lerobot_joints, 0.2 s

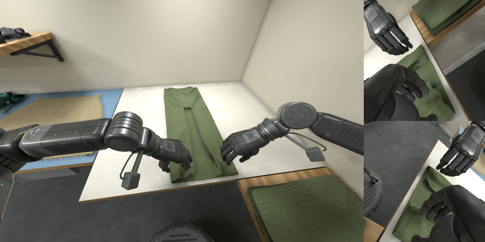R joints 95 73 -84 122 119 -66 -52, 359 -210 68, 0 2 -100, -9 100 2, 36, tips 15 21 124, 21 72 125, 4 72 126, -12 73 122, -28 75 109. L joints 92 39 -81 129 84 -59 6, 340 3 68, 0 -2 -100, -9 100 -2, 36, tips 15 -21 124, 21 -72 125, 4 -73 125, -12 -73 121, -28 -75 109. Torso joints 186. Base. Head -3 35. Camera 159 -6 472, 71 -4 -70, -5 -100 1
{"right_j1.pos": 94.8, "right_j2.pos": 73.1, "right_j3.pos": -84.4, "right_j4.pos": 122.1, "right_j5.pos": 118.9, "right_j6.pos": -66.5, "right_j7.pos": -51.8, "right_grip.pos": 37, "right_thumb_x.pos": 15.0, "right_thumb_y.pos": 21.3, "right_thumb_z.pos": 124.3, "right_index_x.pos": 21.3, "right_index_y.pos": 71.9, "right_index_z.pos": 125.4, "right_middle_x.pos": 4.3, "right_middle_y.pos": 71.8, "right_middle_z.pos": 125.5, "right_ring_x.pos": -12.2, "right_ring_y.pos": 73.4, "right_ring_z.pos": 121.8, "right_little_x.pos": -28.1, "right_little_y.pos": 74.7, "right_little_z.pos": 109.5, "left_j1.pos": 91.7, "left_j2.pos": 38.7, "left_j3.pos": -81.2, "left_j4.pos": 128.9, "left_j5.pos": 84.5, "left_j6.pos": -59.1, "left_j7.pos": 5.8, "left_grip.pos": 38, "left_thumb_x.pos": 15.0, "left_thumb_y.pos": -21.3, "left_thumb_z.pos": 124.0, "left_index_x.pos": 20.6, "left_index_y.pos": -72.0, "left_index_z.pos": 125.0, "left_middle_x.pos": 4.0, "left_middle_y.pos": -72.6, "left_middle_z.pos": 125.0, "left_ring_x.pos": -12.1, "left_ring_y.pos": -72.7, "left_ring_z.pos": 121.4, "left_little_x.pos": -27.5, "left_little_y.pos": -75.3, "left_little_z.pos": 109.2, "t1.pos": 186.4, "forward.pos": 0.0, "left.pos": 0.0, "turn_left.pos": 0.0, "pan.pos": -3.0, "tilt.pos": 35.4}

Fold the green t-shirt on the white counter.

{"right_j1.pos": 94.3, "right_j2.pos": 73.1, "right_j3.pos": -84.6, "right_j4.pos": 122.1, "right_j5.pos": 118.5, "right_j6.pos": -66.0, "right_j7.pos": -52.1, "right_grip.pos": 29, "right_thumb_x.pos": 16.0, "right_thumb_y.pos": 29.3, "right_thumb_z.pos": 123.3, "right_index_x.pos": 21.3, "right_index_y.pos": 67.9, "right_index_z.pos": 124.4, "right_middle_x.pos": 4.3, "right_middle_y.pos": 68.8, "right_middle_z.pos": 124.5, "right_ring_x.pos": -12.2, "right_ring_y.pos": 69.4, "right_ring_z.pos": 121.8, "right_little_x.pos": -27.1, "right_little_y.pos": 71.7, "right_little_z.pos": 109.5, "left_j1.pos": 91.3, "left_j2.pos": 38.5, "left_j3.pos": -81.5, "left_j4.pos": 128.8, "left_j5.pos": 83.9, "left_j6.pos": -58.9, "left_j7.pos": 6.0, "left_grip.pos": 34, "left_thumb_x.pos": 15.0, "left_thumb_y.pos": -26.3, "left_thumb_z.pos": 124.0, "left_index_x.pos": 20.6, "left_index_y.pos": -70.0, "left_index_z.pos": 125.0, "left_middle_x.pos": 4.1, "left_middle_y.pos": -71.6, "left_middle_z.pos": 125.0, "left_ring_x.pos": -12.1, "left_ring_y.pos": -69.7, "left_ring_z.pos": 121.4, "left_little_x.pos": -27.5, "left_little_y.pos": -72.3, "left_little_z.pos": 109.2, "t1.pos": 186.4, "forward.pos": 0.2, "left.pos": -0.2, "turn_left.pos": 0.0, "pan.pos": -2.9, "tilt.pos": 35.5}
